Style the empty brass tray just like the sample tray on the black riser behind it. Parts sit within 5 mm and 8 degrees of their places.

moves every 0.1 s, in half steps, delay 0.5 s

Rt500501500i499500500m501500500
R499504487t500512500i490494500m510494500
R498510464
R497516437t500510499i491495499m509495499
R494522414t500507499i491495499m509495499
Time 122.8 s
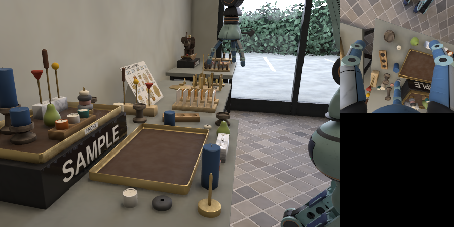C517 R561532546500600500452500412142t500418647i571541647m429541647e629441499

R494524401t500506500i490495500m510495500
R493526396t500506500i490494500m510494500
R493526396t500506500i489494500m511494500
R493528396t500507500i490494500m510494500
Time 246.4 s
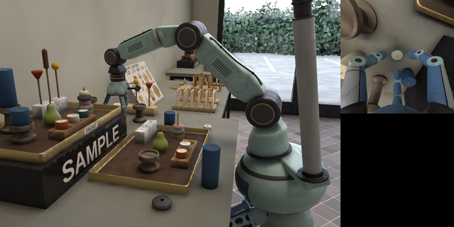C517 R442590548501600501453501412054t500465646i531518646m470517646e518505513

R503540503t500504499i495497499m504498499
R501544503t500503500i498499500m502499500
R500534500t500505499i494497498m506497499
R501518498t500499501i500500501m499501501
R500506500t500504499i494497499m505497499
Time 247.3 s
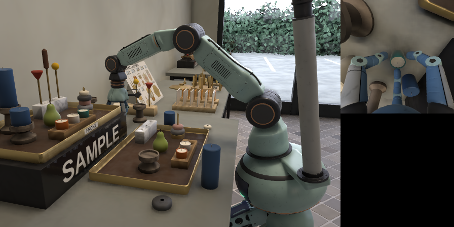C517 R442598549501600500453500412046t500469646i527515646m473516646e516507514

Rt500506500
Rt500506500i496497500m504498500
Rt500505500i496498500m504498500
Rt500501500i499500500m501500500
Rt500504498i495497497m506497497
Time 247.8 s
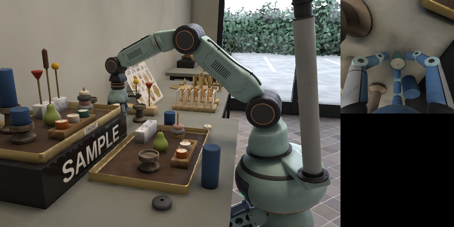C517 R442599549501600500453500412044t500469647i526515647m474515646e516507514

Rt500508496i489494495m511494495
Rt500511495i486492493m514492493
hold
hold
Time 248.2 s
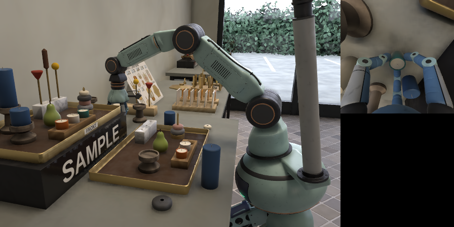C517 R442599549501600500453500412034t500476647i522513647m478513647e516507514

R501476498
R504450495
R518428484
R535420470
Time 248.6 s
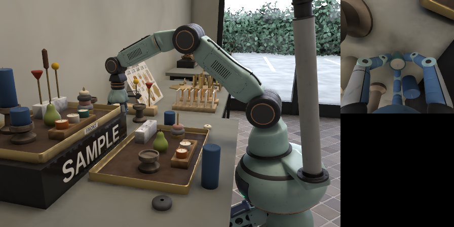C517 R442599549501600500453500412031t500477646i521512646m479512646e516507514

R552430451501500498500
R567450438
R577470429
R580484428
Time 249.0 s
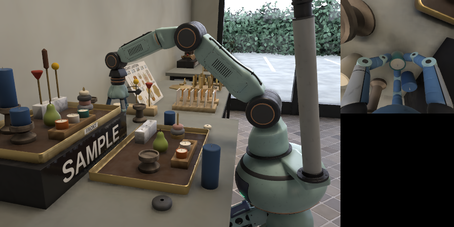C517 R443592548501600500453500412031t500477646i521512646m479512646e518505513

R581494426
R579500426
R579502426
R581502426
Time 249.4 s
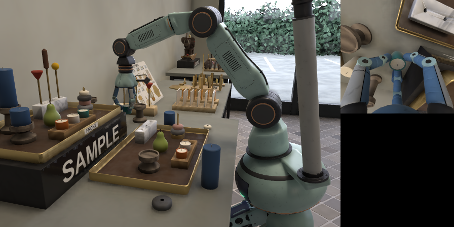C517 R455579537501600501453501412031t500477646i521512646m479512646e530493506

R581502426499502497500
R580502428
R580502428
R582502425
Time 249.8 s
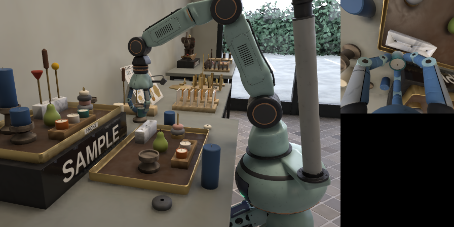C517 R473578521501600501453501412031t500477646i521512646m479512646e546482497

R579502426
R579504426
R575512430
R567524438
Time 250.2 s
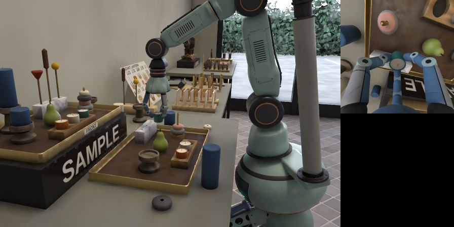C517 R491579505501600501452502412031t500477646i521512646m479512646e563476491

R545534459
R520536480
R506524492
hold
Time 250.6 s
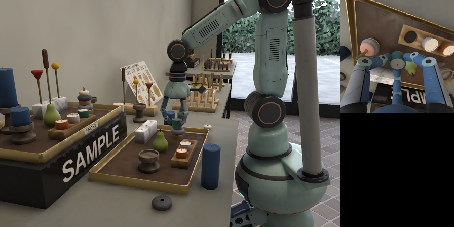C517 R508580489501600501452502412031t500477646i521512646m479512646e581474491

hold
hold
hold
hold
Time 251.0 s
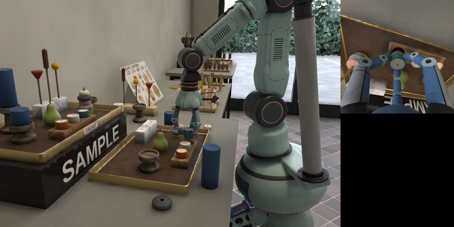C517 R516587482502600501452502412031t500477646i521512646m479512646e586474494

R500500500
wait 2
R500510500
R499520497
R499520497499500502500
R500516500i486494494
R502518501
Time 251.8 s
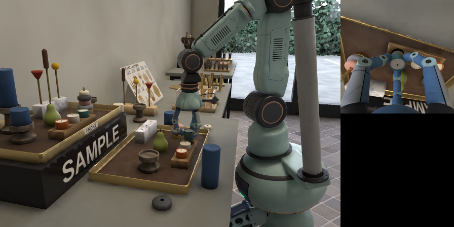C517 R516587482502600501452501412031t500477646i521512646m479512646e585474494

R500522500
hold
R500504500
hold
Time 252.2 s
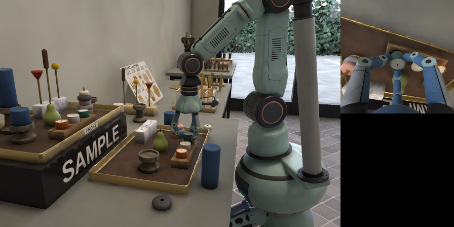C517 R516590481501600500452501412031t500477646i521512646m479512646e583474494

hold
Rt500507497i490495495m510494496
Rt500502499i496498499m503498499
Rt500499500i501501500m499501500
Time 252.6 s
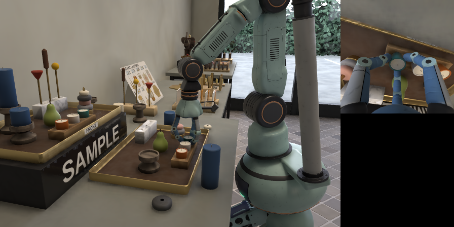C517 R516593481501600500452501412031t500477646i520512646m479512646e580474493

Rt500497500i503502500m497502500
Rt500495500i504502500m496502500
Ri503502500
Rt500497500
Rt500498500i502501500
Rm499501500
Rt500499501
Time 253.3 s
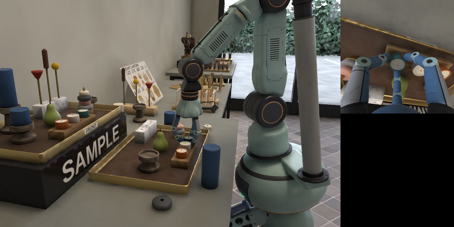C517 R516594481501600500452501412036t500475646i523514646m477513646e580474493

Ri501500501
Rt500499500
hold
R500496500t500494500i505503500m495503501
R500478500t500491500i507504499m492504500
R498458495m493504500
R491450470500506500500i504502500
R483452440501512498500
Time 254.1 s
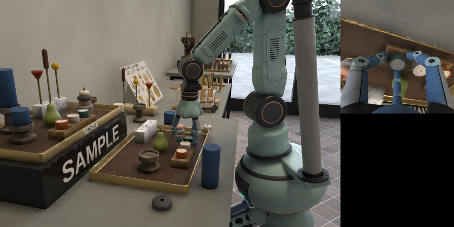C517 R516594481501600500452501412045t500470647i527516647m473515646e580474493

R476470417499518497500
R472488405498522499500
R472496400497524501500
R472500400497526501500
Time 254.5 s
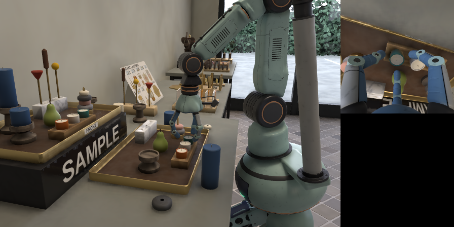C517 R516588480501600500452501413061t500461647i533519646m467519646e583474494

R472500400498528499500
R470500399500530500500
R470502399500532500500
R472502400497532501500
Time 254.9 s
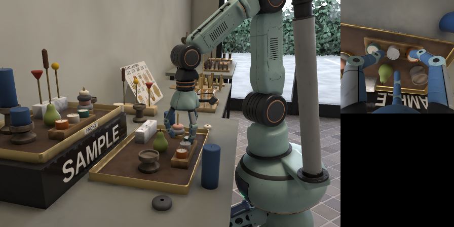C517 R511582462501600501440501420063t500461646i534520647m466520646e578474496

R472500400497530501500
R471502402497528501500
R471508402498528499500
R472516405498526499500
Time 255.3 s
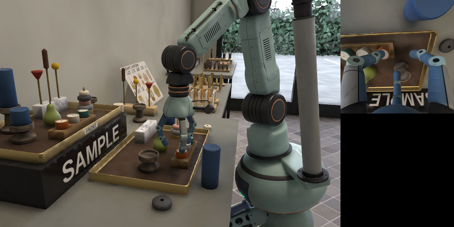C517 R505582440501600501424502435063t500461646i534520647m466520646e564476490

R475534414497524501500
R480548428497520501500
R487550455499514502500
R495544482499508502500
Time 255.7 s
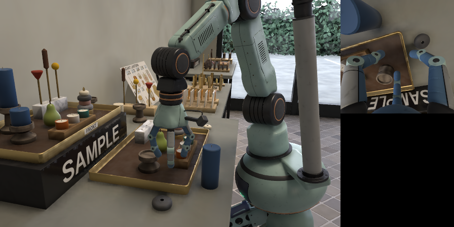C517 R499582419501600501411501454063t500461646i534520647m466520646e552481478

R497524497497504501500
R500508500
hold
hold
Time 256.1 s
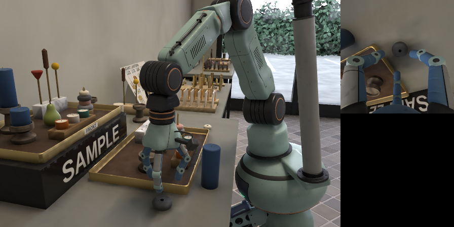C517 R494590401501600500405501469063t500461646i534520647m466520646e543488464

R499500502
hold
hold
hold
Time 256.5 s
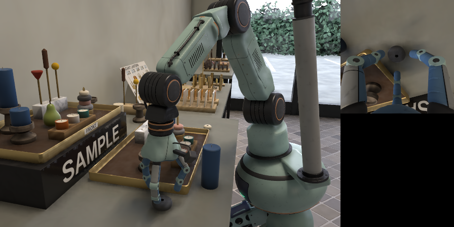C517 R494594400501600499404501472063t500461646i534520647m466520646e541491461

R502522501503500499500
R503542503504500500500
R501544503
R500532500
R500518500
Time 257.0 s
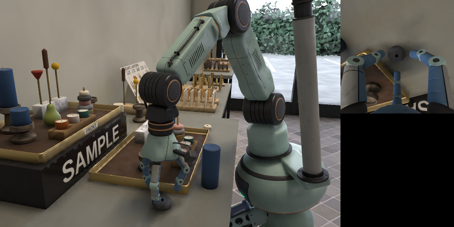C517 R493594400501600499404500471063t500461646i534520647m466520646e541491461

hold
hold
Rt500505500i496498500m504498500
hold
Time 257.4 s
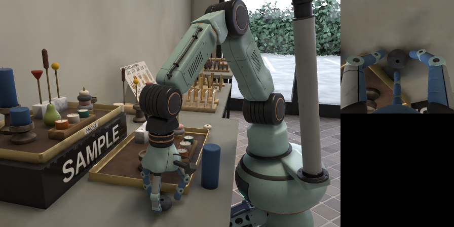C517 R494602401501600501404501471063t500461646i534520647m466520646e539493459

Rt500505500i496498500m504498500
Rt500505500i496498500m504498500
Rt500505500i496498500m504498500
Rt500505500i496498500m504498500
Rt500499500i496497500m504498500
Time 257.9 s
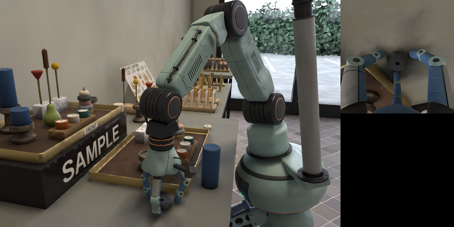C517 R494603401501600501404501471061t500462646i534519647m466519646e538494458

Rt500501500i499499500m501499500
Rt500506498i494496498m506496498
Rt500511497i489493496m511494496
Rt500512496i486492495m514492495
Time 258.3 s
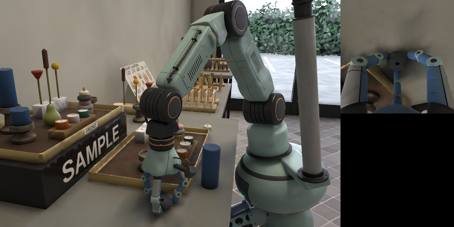C517 R494603401501600501404501471050t500468647i529517647m471517646e538494458

Ri486492495
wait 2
R501476503
R502452510
R505434533
R506430560
R509440583
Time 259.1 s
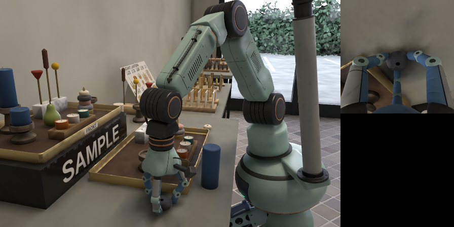C517 R494603401501600501404501471045t500470646i528516646m474515646e538494458

R512454597500500500500
R514466602
R513474604
R512478606
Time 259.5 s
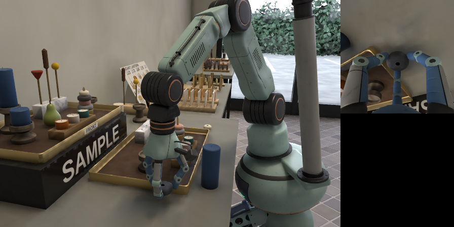C517 R495592406501600501404501471045t500470646i527516646m473515646e542490463

R512478606
R513478609
R514478607502500501500
R512478606
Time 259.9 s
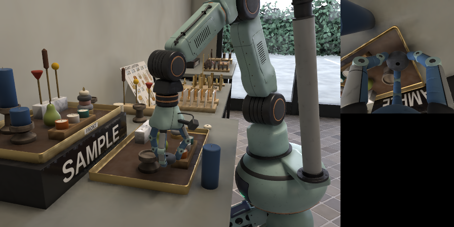C517 R497583427500600500404500471045t500470646i527516646m473515646e551481478

R513478609
R512478606
R512478606
R512478606
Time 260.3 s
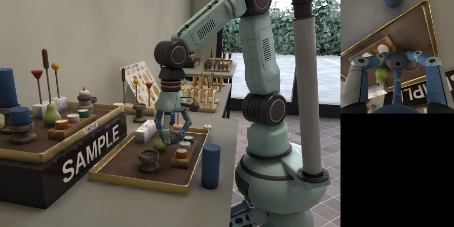C517 R500578450500600500404500471045t500470646i527516646m473515646e563476490

R513478609
R512478610
R512480606
R511488603
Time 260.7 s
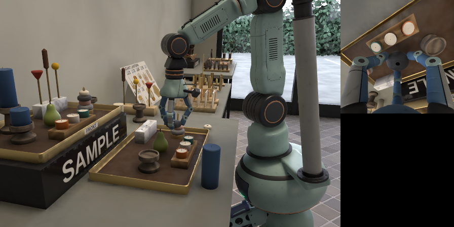C517 R503574473500600500404500471045t500470646i527516646m473515646e577474494

R510500596
R506520566
R502532534i487491495
R501524513
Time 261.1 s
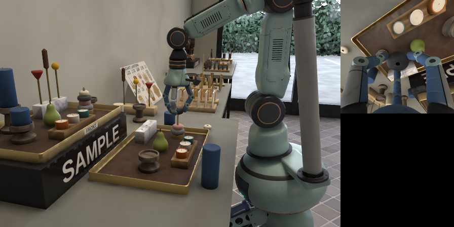C517 R506569496500600500404500471045t500470646i527516646m473515646e586474490

hold
hold
hold
hold
